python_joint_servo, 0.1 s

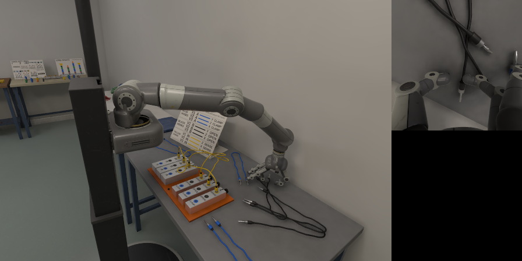R joints 27 86 32 51 -58 63 -149, 736 -157 871, -3 2 -100, -71 70 4, 24, tips 0 -25 158, 30 125 157, 0 23 160, -30 125 157. Torso joints 990. Base. Camera -80 -872 1619, 40 82 -41, 90 -43 3
arm.servo_j([0.479, 1.508, 0.563, 0.886, -1.006, 1.095, -2.606])
arm.gripper.move(0.024)
arm.move_thumb(0.000, -0.025, 0.158)
arm.move_index(0.030, 0.125, 0.157)
arm.move_middle(0.000, 0.023, 0.160)
arm.move_ring(-0.030, 0.125, 0.157)
torso.move(0.990)
base.move(0.000, 0.000, 0.000)

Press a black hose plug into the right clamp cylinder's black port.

arm.servo_j([0.488, 1.449, 0.563, 0.951, -1.002, 1.089, -2.582])
arm.move_index(0.030, 0.126, 0.155)
arm.move_middle(0.000, 0.023, 0.161)
